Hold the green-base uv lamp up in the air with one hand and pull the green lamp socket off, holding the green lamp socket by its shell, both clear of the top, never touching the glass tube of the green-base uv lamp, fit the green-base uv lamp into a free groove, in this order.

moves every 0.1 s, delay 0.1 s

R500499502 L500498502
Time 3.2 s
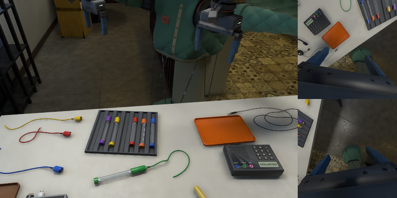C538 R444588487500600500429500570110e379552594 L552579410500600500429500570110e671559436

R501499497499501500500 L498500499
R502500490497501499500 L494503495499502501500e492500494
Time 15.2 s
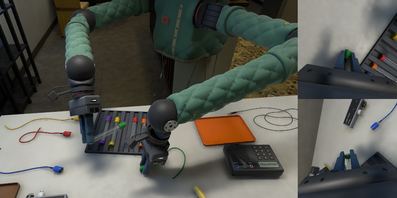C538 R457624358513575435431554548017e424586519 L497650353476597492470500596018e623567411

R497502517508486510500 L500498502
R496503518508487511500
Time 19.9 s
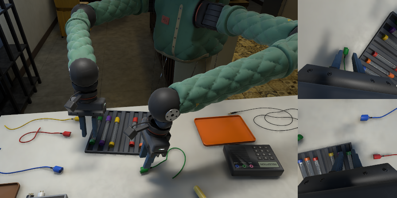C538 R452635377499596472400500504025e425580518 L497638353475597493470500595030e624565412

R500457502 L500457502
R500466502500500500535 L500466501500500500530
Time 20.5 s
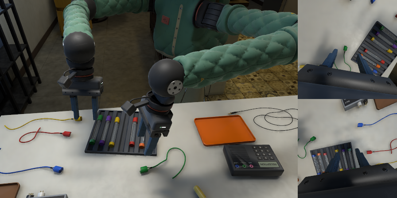C538 R452618377499596472400500504058e427570518 L497620353475597493470500595060e625559414

R501498502
hold
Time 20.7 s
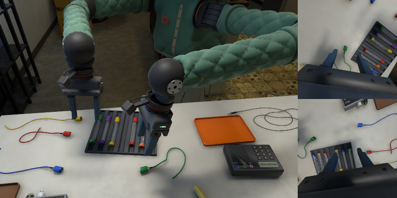C538 R452618377499596472400500504060e427570518 L497620353475597493470500596060e625559414

hold
hold
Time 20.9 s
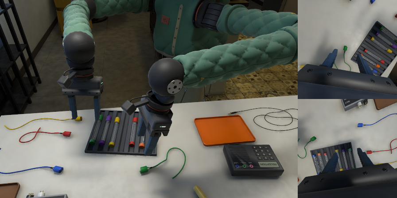C538 R452618377499596472400500504060e427570518 L497620353475597493470500596060e625559414

hold
hold
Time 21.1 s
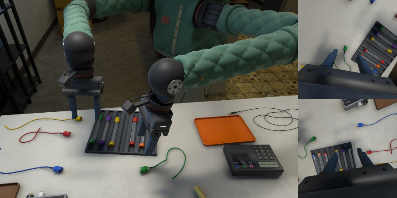C538 R452618377499596472400500504060e427570518 L497620353475597493470500596060e625559414

hold
hold
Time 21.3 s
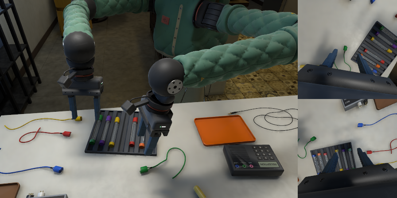C538 R452618377499596472400500504060e427570518 L497620353475597493470500596060e625559414

done
